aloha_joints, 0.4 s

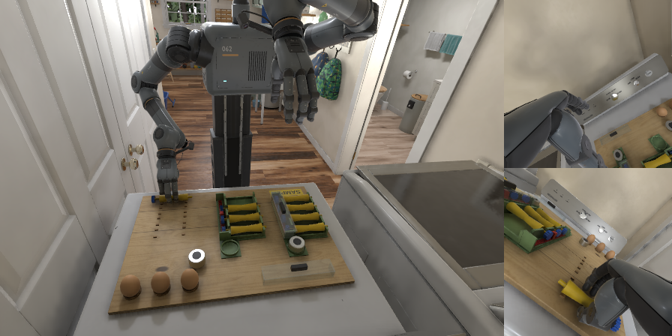R joints -43 40 -17 125 -21 -32 57, 356 -306 952, 20 -1 -98, 98 -10 20, 29, tips 17 25 123, 26 70 125, 6 70 125, -13 40 67. L joints 102 42 -71 79 -106 82 -120, 604 -37 1359, 0 0 -100, -100 0 0, 96, tips 17 13 122, 29 -106 123, 6 -107 125, -18 -107 121. Torso joints 852. Base. Camera 1093 -257 1546, -80 25 -55, 27 96 5
[1.781, 0.734, -1.231, 1.383, -1.847, 1.437, -2.096, 1.00, 0.017, 0.013, 0.122, 0.029, -0.106, 0.123, 0.006, -0.107, 0.125, -0.018, -0.107, 0.121, -0.750, 0.706, -0.303, 2.187, -0.359, -0.564, 0.991, 0.30, 0.017, 0.025, 0.123, 0.026, 0.070, 0.125, 0.006, 0.070, 0.125, -0.013, 0.040, 0.067, 0.852, 0.000, 0.000, 0.000]

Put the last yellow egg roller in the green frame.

[1.782, 0.730, -1.231, 1.377, -1.846, 1.436, -2.099, 1.00, 0.017, 0.013, 0.122, 0.029, -0.106, 0.123, 0.006, -0.107, 0.125, -0.018, -0.107, 0.121, -0.747, 0.703, -0.304, 2.181, -0.359, -0.562, 0.992, 0.17, 0.017, 0.030, 0.124, 0.024, 0.061, 0.125, 0.006, 0.062, 0.125, -0.013, 0.040, 0.066, 0.852, 0.000, 0.000, 0.000]
